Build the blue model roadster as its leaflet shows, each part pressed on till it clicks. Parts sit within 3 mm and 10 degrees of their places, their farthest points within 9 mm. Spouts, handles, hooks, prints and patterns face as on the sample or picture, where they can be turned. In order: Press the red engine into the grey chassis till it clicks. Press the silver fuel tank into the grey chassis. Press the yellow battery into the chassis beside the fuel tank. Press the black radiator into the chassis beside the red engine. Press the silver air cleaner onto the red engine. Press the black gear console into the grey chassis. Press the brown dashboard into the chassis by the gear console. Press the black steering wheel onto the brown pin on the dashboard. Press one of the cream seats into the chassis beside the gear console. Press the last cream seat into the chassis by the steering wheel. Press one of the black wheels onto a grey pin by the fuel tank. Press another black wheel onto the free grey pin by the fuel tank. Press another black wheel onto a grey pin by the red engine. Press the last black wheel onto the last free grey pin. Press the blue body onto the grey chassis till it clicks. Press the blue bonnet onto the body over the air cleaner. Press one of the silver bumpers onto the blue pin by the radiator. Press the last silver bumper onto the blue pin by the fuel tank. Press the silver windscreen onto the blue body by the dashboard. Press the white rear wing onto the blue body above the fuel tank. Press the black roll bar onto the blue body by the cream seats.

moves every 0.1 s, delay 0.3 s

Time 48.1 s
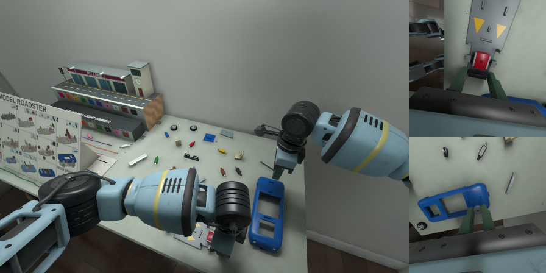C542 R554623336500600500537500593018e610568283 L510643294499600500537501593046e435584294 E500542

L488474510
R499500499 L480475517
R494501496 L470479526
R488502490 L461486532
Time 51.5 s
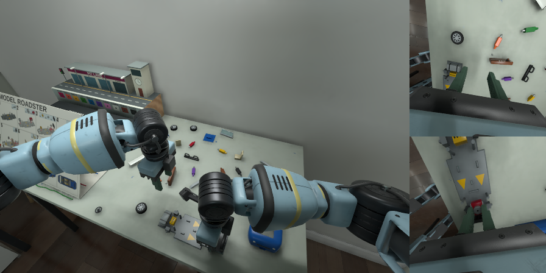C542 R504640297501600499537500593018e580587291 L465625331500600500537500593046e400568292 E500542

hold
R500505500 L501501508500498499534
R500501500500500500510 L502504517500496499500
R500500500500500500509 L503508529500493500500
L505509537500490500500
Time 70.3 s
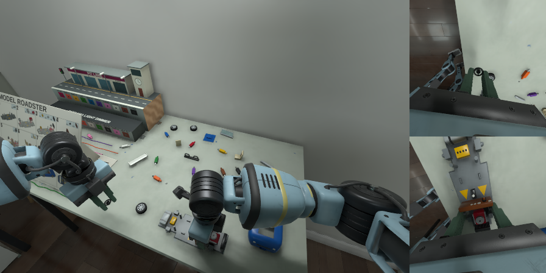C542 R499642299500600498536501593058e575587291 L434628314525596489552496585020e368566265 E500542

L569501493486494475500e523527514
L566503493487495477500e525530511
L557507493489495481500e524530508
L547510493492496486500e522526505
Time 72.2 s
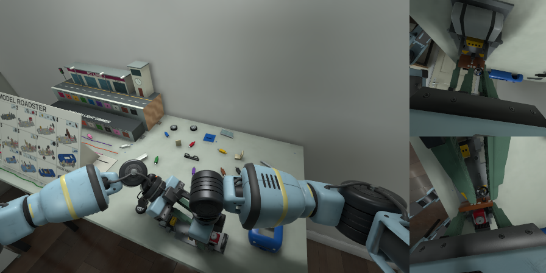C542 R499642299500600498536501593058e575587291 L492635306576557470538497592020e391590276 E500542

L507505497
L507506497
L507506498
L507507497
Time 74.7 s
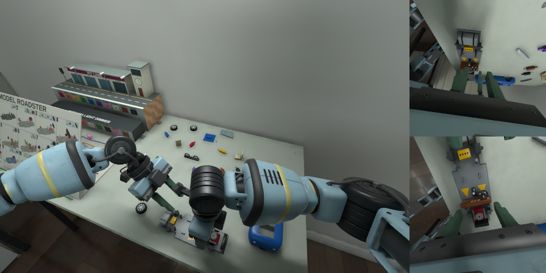C542 R499635299500600499534501594071e576584292 L473624317550584480548492587038e386573281 E500542

R511482526500472500500 L471482521511506524500
R512492529500470500500 L480489515507505517500
R512500530501469500500 L487492510505503511500
R511506527501471500500 L494497504
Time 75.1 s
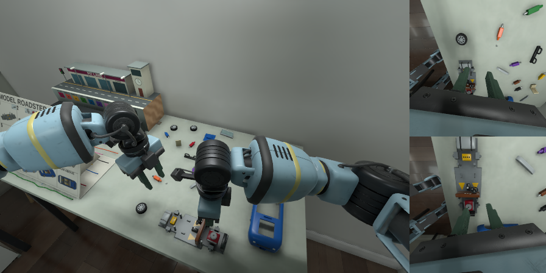C542 R503625308500600499502501600038e578576296 L458616328510599496560497580038e389558288 E500542

R510508523501476500500e505492502
R507508516500483500500 L500500500
R504506510500489500500
R502503505
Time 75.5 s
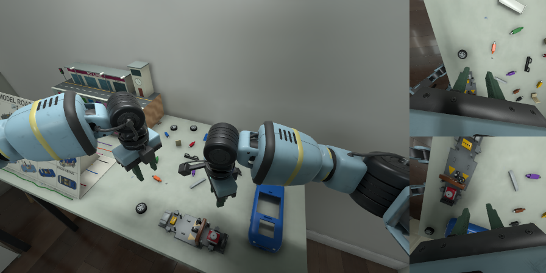C542 R507626319500600500465500594038e581573296 L455614331500600500562500578038e390556289 E500542

R501501501501499500500
hold
hold
hold
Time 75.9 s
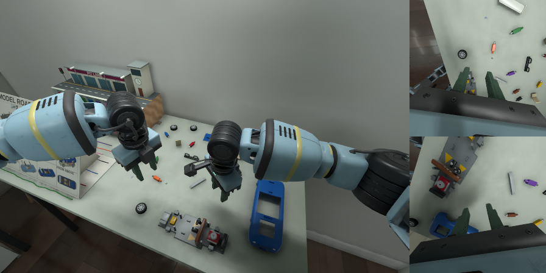C542 R509628323500600500452500588038e581571296 L455613331500600500562500578038e390556289 E500542

B501502499
B501504496
B502507494
B503510492
B504513489
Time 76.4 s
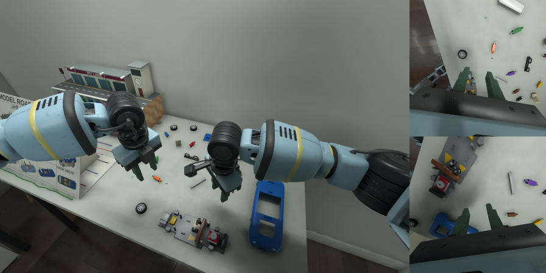C542 R509628323500600500452500588038e581571296 L455613331500600500562500578038e390556289 E500542

B505515486
B506518484
B507521482
B508523480
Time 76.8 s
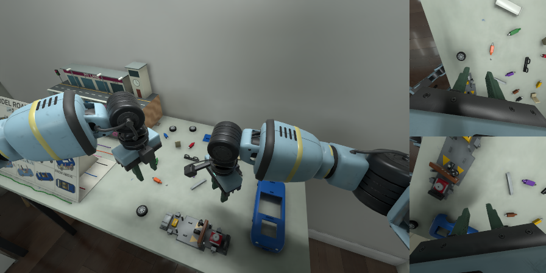C542 R509628323500600500452500588038e582571296 L455613331500600500562500578038e390556289 E500542

B508525478
B509527477
B510529475
B511531473
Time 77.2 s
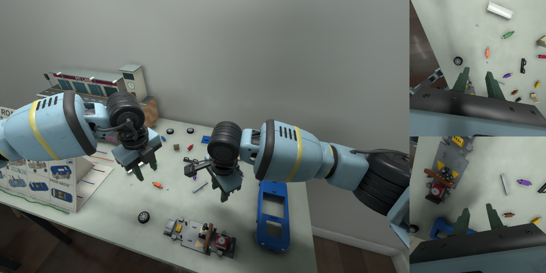C542 R509628323500600500452500588038e581571296 L455613331500600500562500578038e390556290 E500542

B511532471
B511534470
B512535469
B513536468
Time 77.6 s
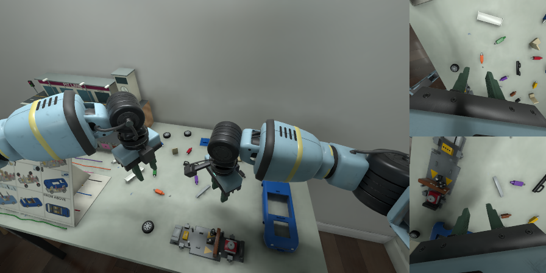C542 R509628323500600500452500588038e581571296 L455613331500600500562500578038e389556291 E500542

B513537468
B513538467
B513538466
B513539466
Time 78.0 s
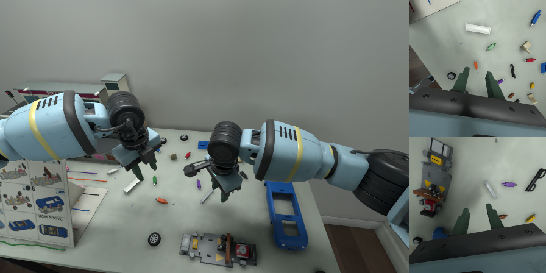C542 R509628323500600500452500588038e582571297 L455613331500600500562500578038e390556289 E500542

B513539466
B514538466
B513538467
B513538467
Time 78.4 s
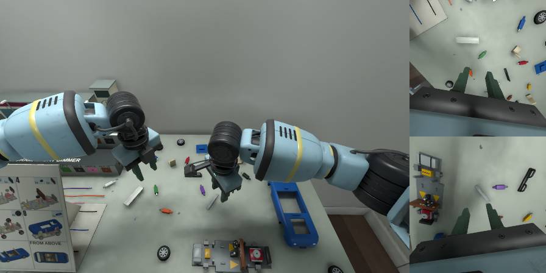C542 R509628323500600500452500588038e581571296 L455613331500600500562500578038e389556291 E500542

B513537468
B512535469
B512534470
B511533471
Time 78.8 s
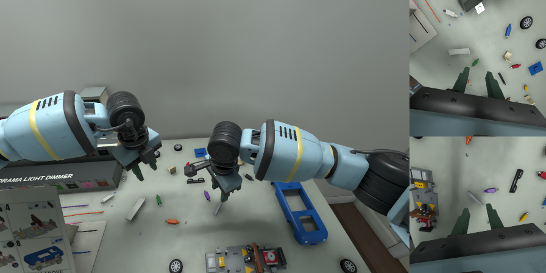C542 R509628323500600500452500588038e581571296 L455613331500600500562500578038e389556291 E500542

B511531472
B510530474
B509528476
B508525478
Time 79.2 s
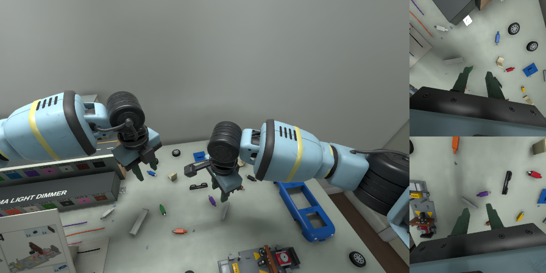C542 R509628323500600500452500588038e581571296 L455614331500600500562500578038e390556291 E500542

B508523480
B507521482
B506519484
B505516486
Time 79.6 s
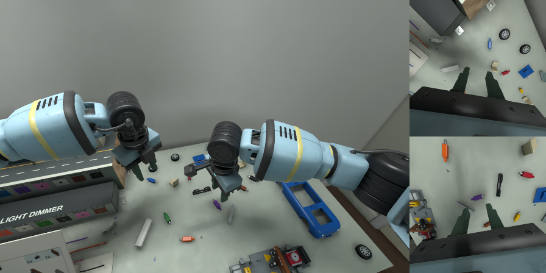C542 R509628323500600500452500588038e582571296 L455614331501600500562500578038e391556289 E500542

B504513488
B503510491
B503508493
B502505496
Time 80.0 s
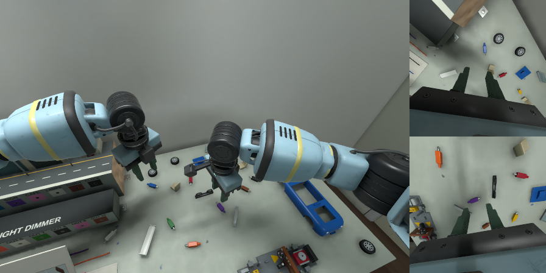C542 R509628323500600500452500588038e582571296 L455614331501600500562500578038e391556289 E500542

hold
hold
hold
R503498505 L504504502
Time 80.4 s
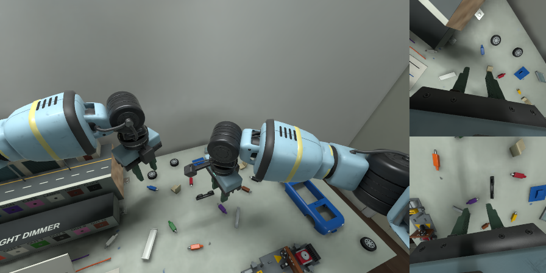C542 R509628323500600500452500588038e582571296 L455614331501600500562500578038e391556289 E500542

R507497512 L509509504
R514495521 L518515507
R520493530 L526521510
R525493538 L530525512
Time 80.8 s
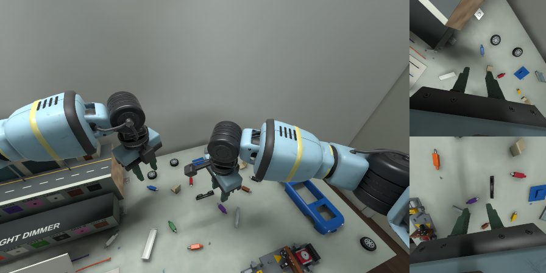C542 R510627324500600500452500588038e582570297 L456615331500600500562500578038e392557290 E500542

R528495543 L530524512
R529499546500499500500 L521517508500499500500
R528503545 L511509505
R526506541
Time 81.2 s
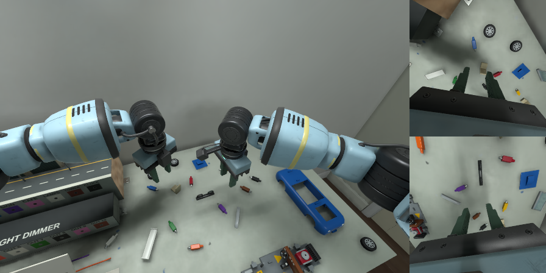C542 R519625339500600500452500588038e584567297 L467624336500600500562500578038e405562295 E500542

R522508535 L501501500
R515506524
R508504513
R503502506
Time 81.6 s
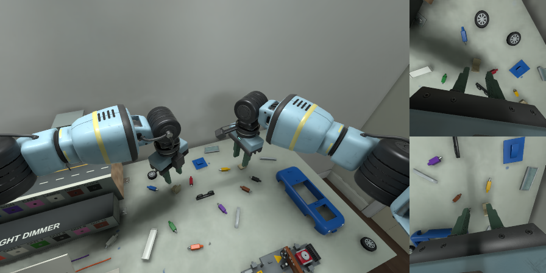C542 R532627357500600499451501587038e579566298 L472628338500600500562500579038e408563296 E500542

hold
hold
hold
hold
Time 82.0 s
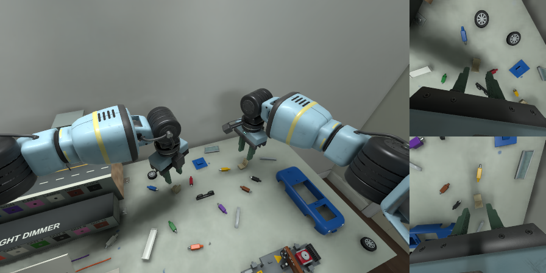C542 R535628363500600500451500587038e577566299 L472628338500600500562500579038e408563296 E500542

R500506499499500501500 L499506499
R499513499499500502500 L499513499500500501500
R498521500499501503500 L499521499
R499525500499501503500e496509499 L499525499
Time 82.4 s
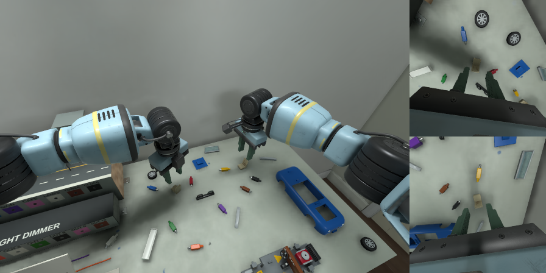C542 R535629363500600500451500587038e577566299 L472629338500600500562500579038e408564296 E500542

R499527499499501502500 L499527499
R499524500 L500524500
R499519500500500501500 L500518500
R499513500 L500512500
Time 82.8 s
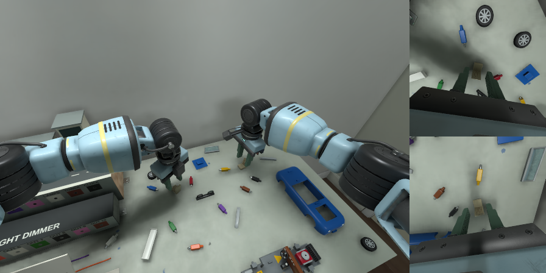C542 R535638362496600498452500588038e576569298 L471638337499600500561501579038e409567296 E500542

R500506500 L500506500
hold
hold
R500500500500500500462 L500500500500500500462
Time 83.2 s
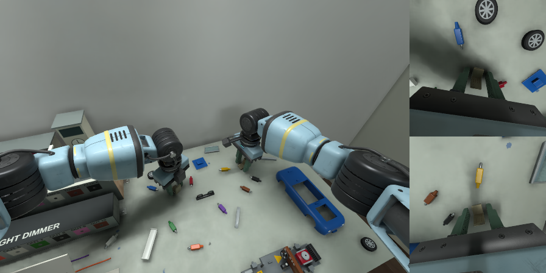C542 R534645362495600498452500588038e573574297 L471645337499600500562501579038e410571295 E500542

hold
hold
hold
hold
hold
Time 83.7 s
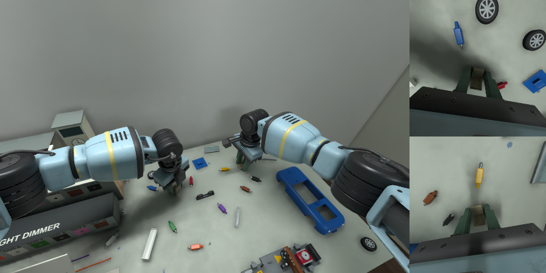C542 R534645362495600498452499588023e573574297 L471645337499600500562500579024e410571295 E500542

R500496500 L500496500
R500492500500502500500 L501491499500502500500
R500488500500507500500 L506484496500508500500
R500486499499513499500 L511480493499514500500
R500486499499520499500 L518477489499522500500
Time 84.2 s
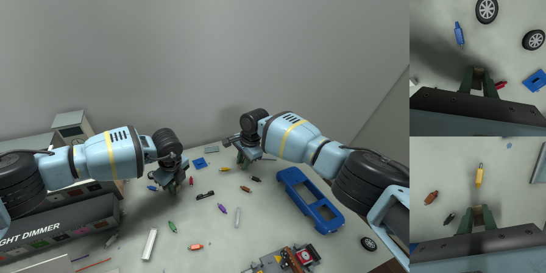C542 R534644362495600498453499589023e574573297 L471643337499600500563500578023e410571295 E500542

R499488499499527499500 L522477485500528500500
R500491498498531499500 L526480483500532500500
R499492498498533499500e503496499 L528484481500535500500
R500493498499534499500e504496500 L529489481500536500500
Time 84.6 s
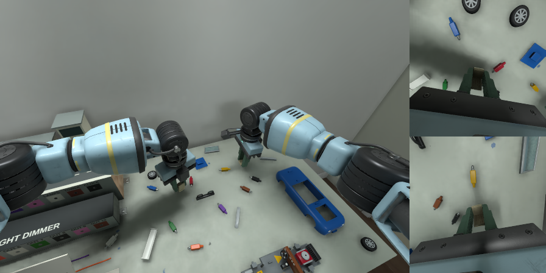C542 R534639362496600498476501597023e576571298 L477635333500600500580501559023e411567296 E500542

R499492498499534499500e504497500 L528493482500535500500
R499492498499534500500e503499500 L528496482500535500500
R499492499499534500500e503499500 L528496481500535500500
R500492499499534499500e502498500 L529496481500535500500
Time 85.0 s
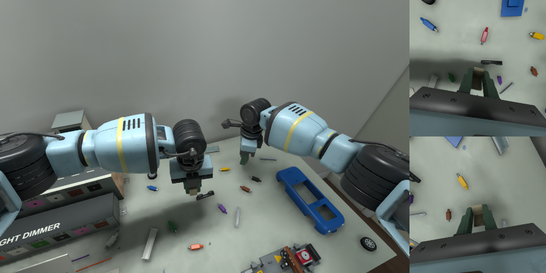C542 R534635361497600499526502597023e577570298 L490628325500600500599500510023e417563299 E500542

R500493498499534499500 L528498481499535501500
R499492498499534500500 L526496484500533500500
R499493498499534500500 L524497485500529500500
R499493498499534499500 L519498488500523500500
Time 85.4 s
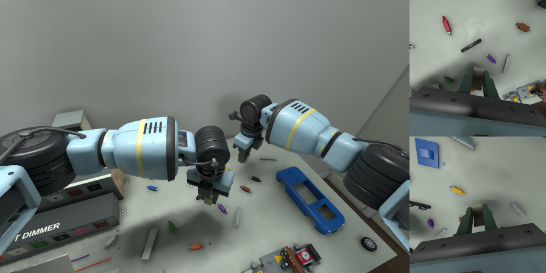C542 R533631360498600499575502566023e579569298 L504626316500600500587500451023e429561301 E500542

R499492498499534499500 L513498492500516500500
R499492498499534499500 L506499496500508500500
R500493499500534499500e502497500
R499493499500534500500e502497500
